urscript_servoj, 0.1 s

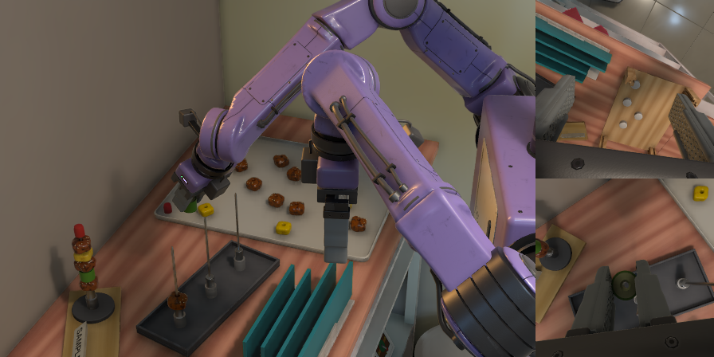R joints 139 1 28 89 -47 -62 -65, 614 -151 214, 43 -34 -84, -62 -78 0, 24. L joints 152 49 70 116 94 124 -159, 342 165 402, 0 0 -100, 0 100 0, 94. Torso joints 819. Base. Camera 313 1070 1089, 11 -82 -56, -99 -11 -3
servoj([2.4231, 0.0196, 0.4959, 1.5585, -0.8223, -1.0902, -1.1391]) # right
rq_move(189) # right
servoj([2.6498, 0.8603, 1.2192, 2.0249, 1.6384, 2.1587, -2.7832]) # left
rq_move(0) # left
set_torso([0.819])
set_base([0.000, 0.000, 0.0000])

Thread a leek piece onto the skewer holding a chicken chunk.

servoj([2.3718, -0.0263, 0.6023, 1.4832, -0.8601, -1.0758, -1.2606]) # right
rq_move(196) # right
servoj([2.6483, 0.8596, 1.2195, 2.0254, 1.6390, 2.1566, -2.7813]) # left
